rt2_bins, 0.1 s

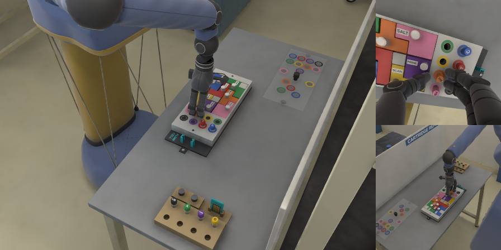R 593 -109 916, 2 -10 -99, 39 -92 10, 29, tips 0 -29 177, 15 24 178, -15 23 178. Base. Camera 1201 -902 1916, -43 52 -74, 76 65 1

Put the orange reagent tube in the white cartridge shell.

0 129 127 138 128 128 128 208 128 130 128 128 128 128 128 128 128 128 128 128
